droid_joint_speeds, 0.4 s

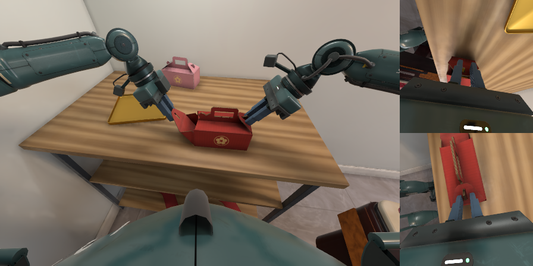R joints 107 61 -102 113 -62 60 -37, 435 -155 899, 9 57 -82, 99 -15 1, 18. L joints 99 39 -93 95 115 -73 -44, 470 79 888, -6 -43 -90, 99 -15 1, 18. Torso joints 247. Base. Head -1 46. Camera 109 -2 1176, 69 -1 -72, -2 -100 0

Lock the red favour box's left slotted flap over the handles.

[-0.01, 0.00, -0.01, 0.00, -0.01, -0.01, 0.00, 0.84, -0.05, -0.18, 0.09, -0.01, 0.14, 0.26, 0.10, 0.83, 0.005, 0.000, 0.000, 0.000, 0.00, 0.00]
